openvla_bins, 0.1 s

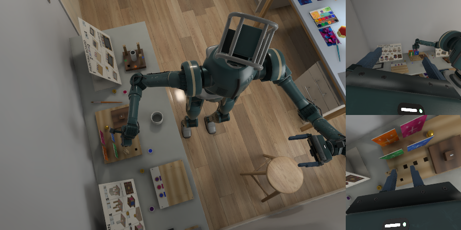R -296 149 1412, -39 34 86, -13 -94 31, 36. L 522 153 1009, -100 10 1, -8 -85 52, 110. Base. Camera 1571, 3 -30 -95

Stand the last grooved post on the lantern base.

129 141 124 129 124 122 84 128 128 128 128 128 128 255 128 128 128
